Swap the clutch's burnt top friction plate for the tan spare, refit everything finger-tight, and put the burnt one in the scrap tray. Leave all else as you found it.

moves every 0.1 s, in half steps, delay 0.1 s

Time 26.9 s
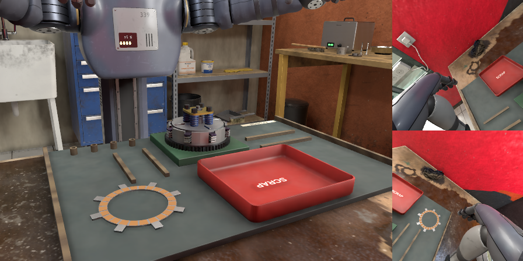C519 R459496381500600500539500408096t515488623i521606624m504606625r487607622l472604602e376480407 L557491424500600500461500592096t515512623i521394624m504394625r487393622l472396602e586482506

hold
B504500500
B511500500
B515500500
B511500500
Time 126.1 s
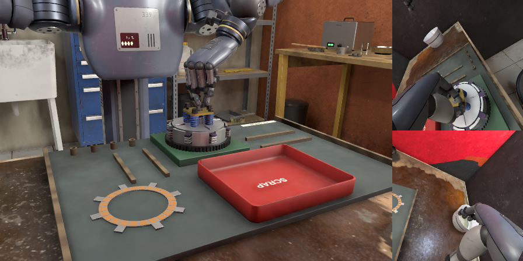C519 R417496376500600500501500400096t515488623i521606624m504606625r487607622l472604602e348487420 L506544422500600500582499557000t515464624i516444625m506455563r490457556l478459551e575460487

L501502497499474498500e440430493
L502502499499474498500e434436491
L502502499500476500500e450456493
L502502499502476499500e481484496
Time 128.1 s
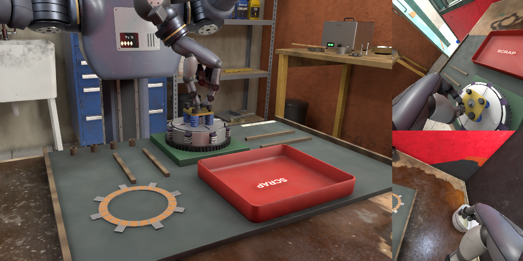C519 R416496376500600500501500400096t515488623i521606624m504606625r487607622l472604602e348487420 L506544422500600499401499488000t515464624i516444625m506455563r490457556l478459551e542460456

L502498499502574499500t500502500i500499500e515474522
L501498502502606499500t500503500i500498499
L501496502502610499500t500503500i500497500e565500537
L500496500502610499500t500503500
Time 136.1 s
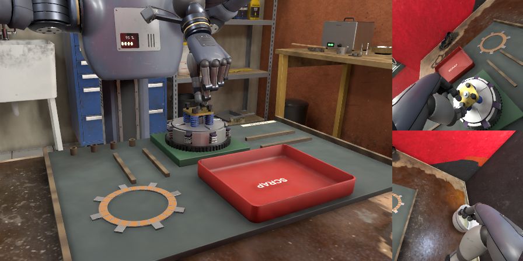C519 R417496376500600500501500400096t515488623i521606624m504606625r487607622l472604602e348487420 L506542422501600501458499591005t517468625i516441625m507455563r490458557l478459552e565459474

L502500499501588502500m500502504r500500502
L502500499501572502500m500500505r500500502l500501504
L500500500500566500500r500500502l500501502
L499500498500564500500m500499502r500500502l500500502
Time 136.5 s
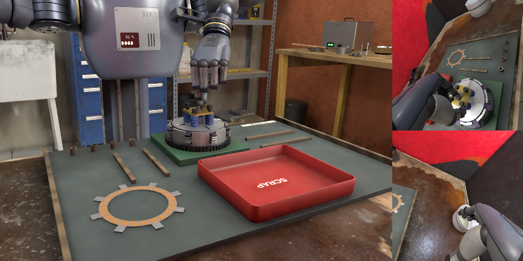C519 R417496376500600500501500400096t515488623i521606624m504606625r487607622l472604602e348486420 L506542423500600501534499594005t516468625i516439625m507458572r490459562l479460558e577463487

L501500497498560501500m500500501r500500502e519530510
L501500497498558501500e529566502
L502500499500560500500r500500502e527586492
L501500502500568500500r500501501e522598485
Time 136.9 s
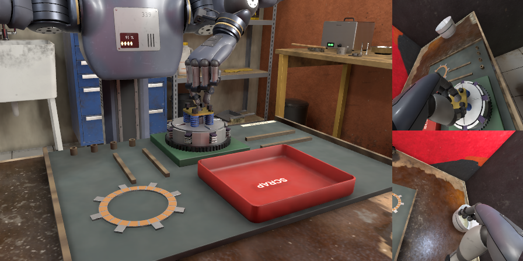C519 R416496376500600500501500400096t515488623i521606624m504606625r487607622l472604602e348487420 L506542422500600500572500569006t516468625i516439625m506457574r490459565l479461559e581471489

L499500503500578500500
L500500500500588500500
L500500500500598500500
L500502500500606500500e457524426
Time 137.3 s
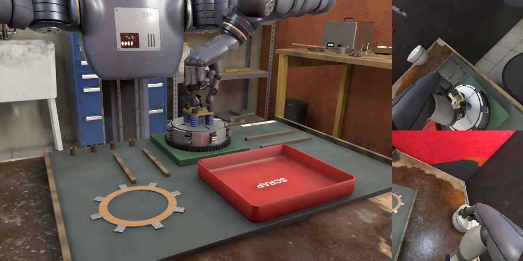C519 R417496376500600500501500400096t515488623i521606624m504606625r487607622l472604602e348487420 L506542422500600500598499519006t516468625i516439625m506457574r490460566l479461560e582487483

L500502500500610500500
L498500501499610498500
L498502501499610498500e434504427
L500504500499610498500
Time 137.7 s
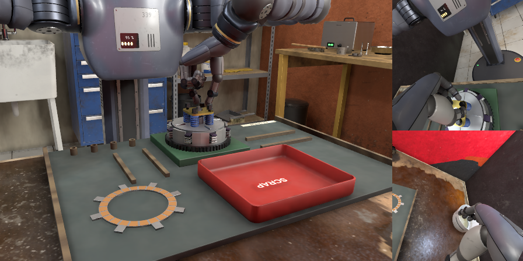C519 R417496376500600500501500400096t515488623i521606624m504606625r487607622l472604602e348487420 L506542423500600500581500441006t516468625i516439625m506457574r490460566l479461560e571493467

L502504499499610498500e431480443
L502504499499610496500t500494500i500504501e432442455
L502504499499608496500e435436465
L500504500499596498500t498495500i500505500
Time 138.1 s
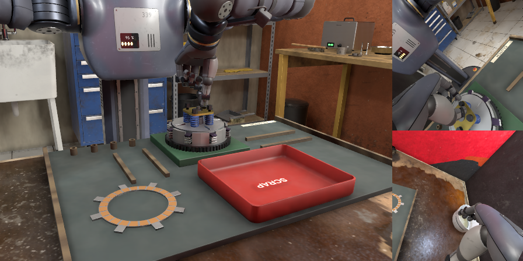C519 R417496376500600500501500400096t515488623i521606624m504606625r487607622l472604602e348487420 L506543423499600500511500401004t517467625i516439625m506457574r490460566l479461560e557488454

L503502501499556498500t498499499i500505499e476486488
L503502501t498494497i501508497m500500499l500500499
Lt499488496i502512496m500500497r500500497l500500497
Lt500484494i503515494l501500497
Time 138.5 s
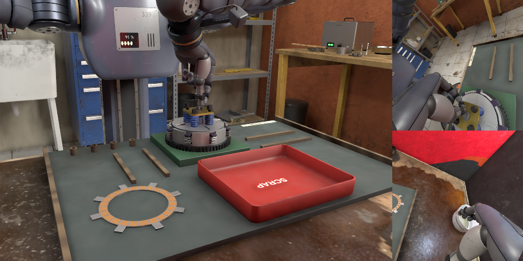C519 R416496376500600500501500400096t515488623i521606624m504606625r487607622l472604602e348486420 L506543423499600500466500406000t517465625i516442626m506457574r490460566l479461560e551483451

L500500500499486498500t500487496i502510496m500500497r500500497
L500500500499444498500t500492498i501506498m500500497r500500497l501499498
L502500499500408500500m500500497l500500498e539508524
L502500499500394500500t500493498m500500497r500500497l500500498
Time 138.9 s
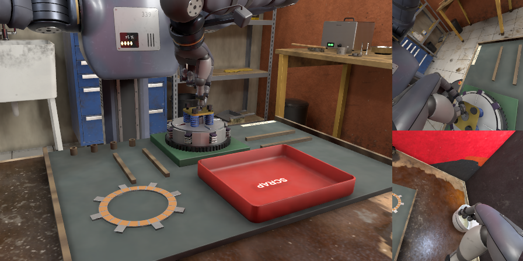C519 R416496376500600500501500400096t515488623i521606624m504606625r487607622l472604602e348486420 L506544423500600500476500403000t516464624i517444625m506457571r490460563l479460557e553484452

L500500500498392501500t500492498i501508498m500500497l500500498e560500546
L500502500498390501500t501491497i501510497m500500497r500499497l500499498
L500500500500390500500t501490497m500500497l500499498e568492566
L500500500501392502500t501489497i501511496l500499498
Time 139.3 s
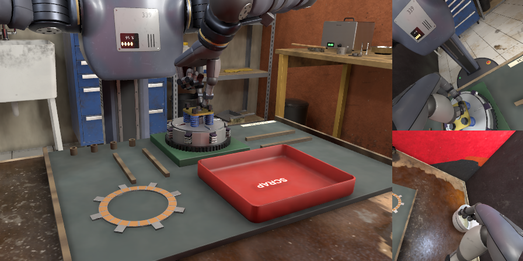C519 R417496376500600500501500400096t515488623i521606624m504606625r487607622l472604602e348487420 L506543422501600499562499422000t516464624i516443626m507456567r491460559l479460554e565484462

L499502498499392503500t502487496i502513495m500499498r499499498e560480578
L499502498498390501500m500499498
L499500498500394500500t502485495i503514495l500499499e533458569
L501500497498404501500m500499499r500499499
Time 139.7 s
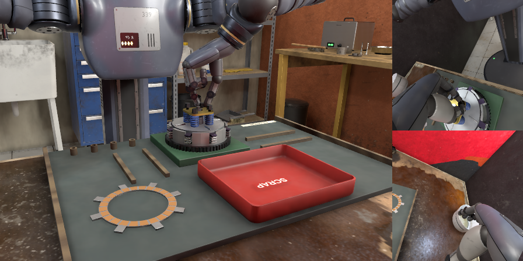C519 R417496376500600500501500400096t515488623i521606624m504606625r487607622l472604602e348486420 L506543423501600500600499493000t516464624i516443626m507456564r490459557l478459552e577480478

L501500497498412501500i502514495r500498499e497428544
L499500498499432503500
L499500498500456500500
L499502498500468500500e471444502
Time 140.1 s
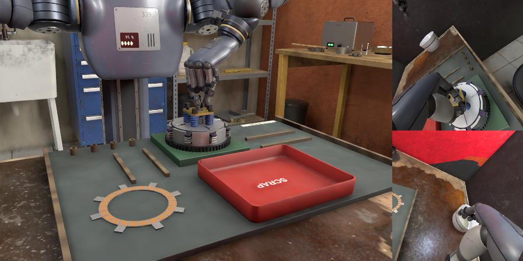C519 R416496376500600500501500400096t515488623i521606624m504606625r487607622l472604602e348486420 L506543423500600500584500554000t516463624i516443626m507455563r490457556l478458551e578466487

L499502498500472500500
L499500498500474500500e456438496
L499500498500476500500e440426493
L501500497500474500500e428426491
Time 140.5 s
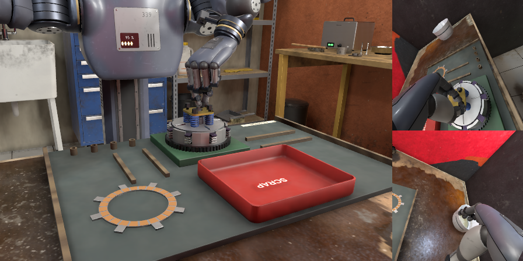C519 R417496376500600500501500400096t515488623i521606624m504606625r487607622l472604602e348487420 L506543422500600500570500572000t517464625i516444626m507455563r490457556l478458551e571453487

L502502499502474499500e442446494
L501502502502472499500t500486495i502512495e477480496
L500502500500464500500t500489496i501510496
L502502499500456500500
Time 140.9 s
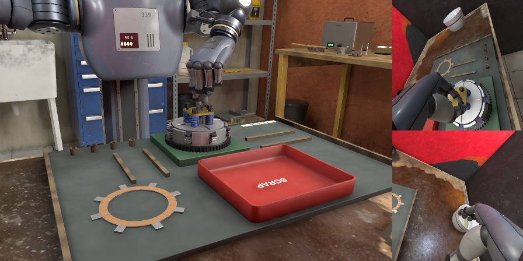C519 R416496376500600500501500400096t515488623i521606624m504606625r487607622l472604602e348487420 L506543422500600501554499584000t517463624i516444626m507455563r490457556l478458551e560442486

L502500499500452500500t502488496i502511496
L501500497500452500500t502486495i502513495
L501500497500438500500t501488496i502512496e490512474
L501500497500412500500t501489497i502510497e458496452
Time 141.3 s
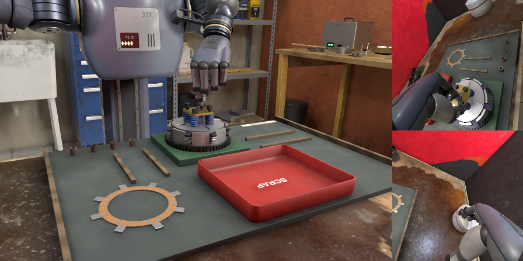C519 R417496376500600500501500400096t515488623i521606624m504606625r487607622l472604602e348487420 L506543422500600501523499597000t517463624i516443625m507455563r490457556l478458551e565449485

L499500498500396500500t500487496i502511496
L501500497499392498500t500486495i502513495e416482431
L501502497499390498500t501484494e428506429
L500500500500390500500t501485495e463554424
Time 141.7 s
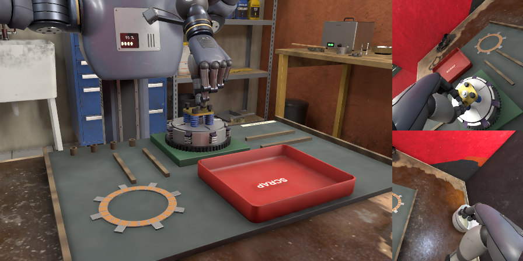C519 R417496376500600500501500400096t515488623i521606624m504606625r487607622l472604602e348487420 L506543422500600500452499588000t517464625i516444625m507455563r490457556l478458551e553447473

L502500499500390500500e480570431
L504502499500390500500t501485494
L500500500500390500500
L500500500503390501500e465520469
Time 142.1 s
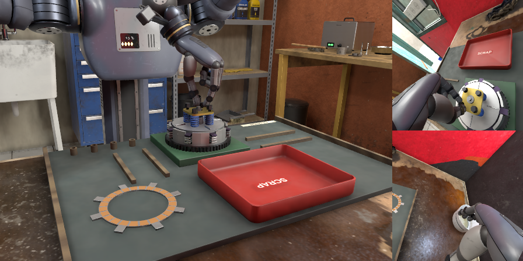C519 R417496376500600500501500400096t515488623i521606624m504606625r487607622l472604602e348487420 L506543422500600499403500524000t516465625i516445625m507455563r490457556l478458551e545458459

L502500499503438501500t501493498i501506498e474496488
L502498499500528500500t500501501i500501500
L503496501500588500500t500502501i500499500e523474528
L503496501501606502500t500503500i500498499
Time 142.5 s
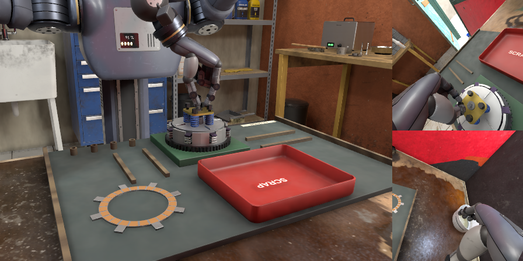C519 R417496376500600500501500400096t515488623i521606624m504606625r487607622l472604602e348487420 L506543422500600500402500481000t516464624i516444625m507455563r490457556l478458551e540458456

L500498500501610502500t500503499i500497499e556482545
L500496500500610500500
L498496501500608500500t500502500
L498498501501608502500t499501500m500500502r500501502l500501501e586512570
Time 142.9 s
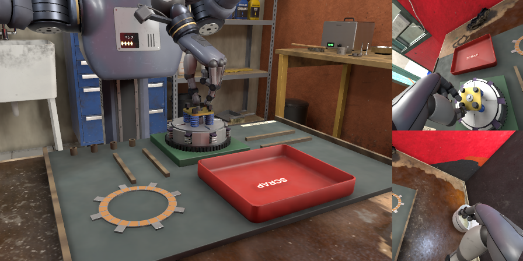C519 R417496376500600500501500400096t515488623i521606624m504606625r487607622l472604602e348487420 L506542422500600500425500566006t516468624i516441625m507455563r490457556l478458551e552454465

L501500502501608502500t499500500i499499501m500502507r500502506l501502505
L501500502500606500500t499499500i499499501m500501504r500502504l500501503e579524577
L500500500500596500500m500501507r500503504l501502506
L499500498501578502500m499499504r500502504e529498547
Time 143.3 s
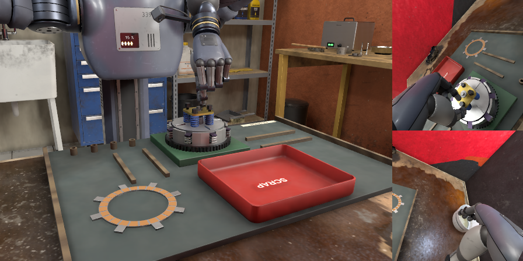C519 R417496376500600500501500400096t515488623i521606624m504606625r487607622l472604602e348487420 L506542422501600501497499600006t516469624i515439625m507456568r490459560l478460554e570458481

L500500500501564502500
L500498500499558503500i500499500m500500502l500500502
L502498499499556503500m500500502r500500502e514514514
L501500497500554500500l500500501e527546505
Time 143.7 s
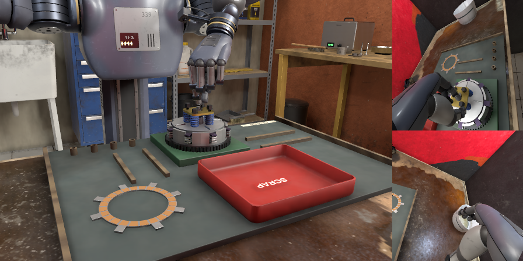C519 R416496376500600500501500400096t515488623i521606624m504606625r487607622l472604602e348487420 L506542423500600501548499588006t515469624i515439626m506456572r490461564l479461558e574458488

L499500498500554500500m500500502r500499501e538578498
L500500500500554500500r500499501e536588495
L503500501500562500500
L501502502500572500500
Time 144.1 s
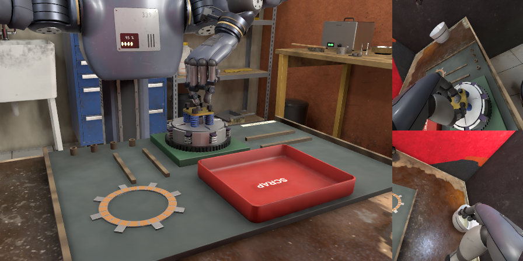C519 R417496376500600500501500400096t515488623i521606624m504606625r487607622l472604602e348487420 L506542422500600501579499562007t515469624i515438626m506456574r490460565l479461559e581472488

L498502501500580500500
L500500500500592500500
L500500500500604500500e466536432
L500500500500610500500
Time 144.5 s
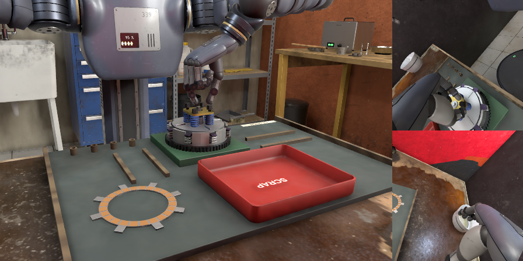C519 R417496376500600500501500400096t515488623i521606624m504606625r487607622l472604602e348487420 L506542422501600501600499506007t515469624i515438626m506456574r490460566l479461559e580485480

L500500500500610500500e443516423
L500504500500610500500e436502428
L500504500499610498500
L500504500499610496500
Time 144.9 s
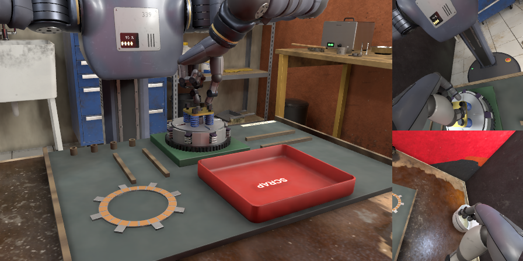C519 R417496376500600500501500400096t515488623i521606624m504606625r487607622l472604602e348487420 L506542422499600500571501430007t515469624i515438626m506456574r490460566l479461559e569489464

L500504500499610496500t499496500i500504500e432472451
L502504499499610496500t500495500i501506500e432440462
L502504499499604496500t500495500i501506500e445452474
L503504501499568498500i501507500
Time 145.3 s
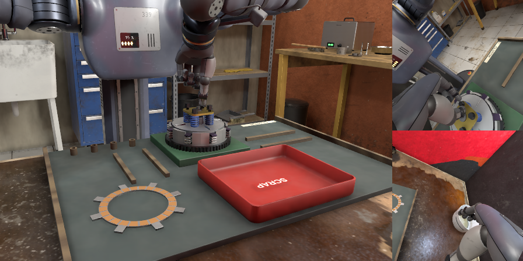C519 R417496376500600500501500400096t515488623i521606624m504606625r487607622l472604602e348486420 L506543422499600500496500400002t515466624i516441626m506456575r490460566l479461559e554484453

Lt500497499i501504499
L502500499500504500500t500492497i501509496m500500498r500500498l500500498
Lt501486495i502513494m500500497r500500497l501500497
L500500500499494498500t501485495i502514494
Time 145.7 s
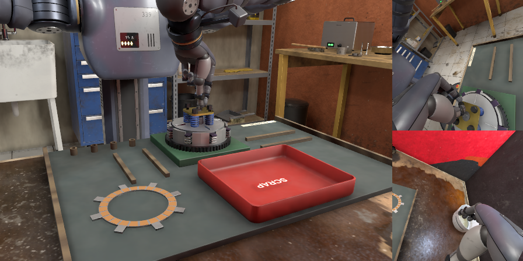C519 R417496376500600500501500400096t515488623i521606624m504606625r487607622l472604602e348487420 L506543423499600500466500406000t515465624i516443626m506456574r490460566l478461559e550482451

L500500500500458500500m500500497r500500497l501499497
L500500500500416500500m500500497r500500497e533506520
L500500500500394500500m500500497l500500498e546498532
L500500500500390500500m500500497r500500497l500500498
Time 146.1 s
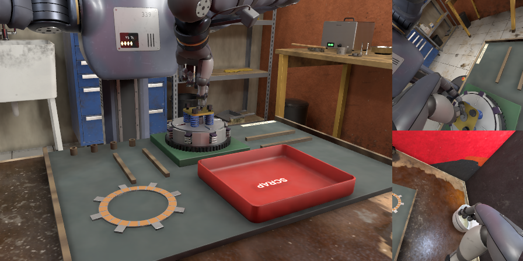C519 R416496376500600500501500400096t515488623i521606624m504606625r487607622l472604602e348487420 L506543422500600500498500400000t515463624i516444625m506456570r490460562l479460555e554483453

L500500500498392501500e564502550
L500500500498392501500m500500497r500499497l500499498
L500500500499390503500e565488569
L501500497499390503500
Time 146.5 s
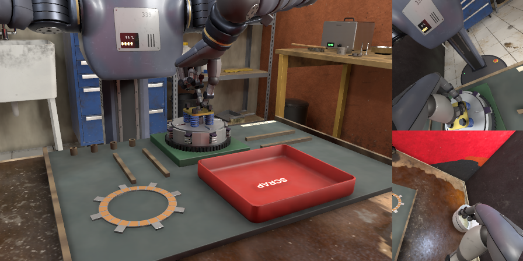C519 R417496376500600500501500400096t515488623i521606624m504606625r487607622l472604602e348487420 L506543422501600500573499431000t514463624i516444625m507456567r490460559l479460553e567483464

L501500497500392500500t503486496m500500497r500499498l500499498e550474575
L499500498500392500500
L499500498498400501500e520444563
L502500499498408501500t502486495m500499498r499498499
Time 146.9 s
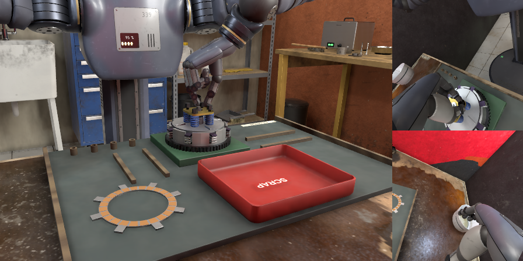C519 R417496376500600500501500400096t515488623i521606624m504606625r487607622l472604602e348487420 L506543422501600501600499508000t515463624i516444625m507455564r490459556l478459551e578477480

L499500498498424501500e480416531
L499500498498450501500
L499500498500468500500
L499500498500472500500
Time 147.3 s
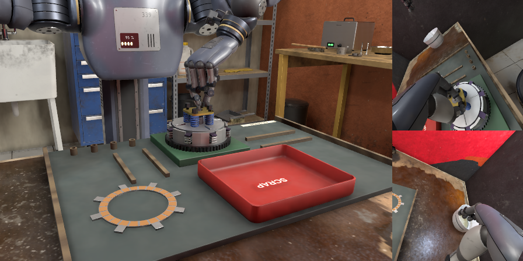C519 R416496376500600500501500400096t515488623i521606624m504606625r487607622l472604602e348487420 L506543422500600500581500559000t516463624i516444625m507454562r490457556l478458551e575461487

L499500498500474500500
L499500498500474500500
L501500497500474500500e440436493
L502500499500474500500e451454495
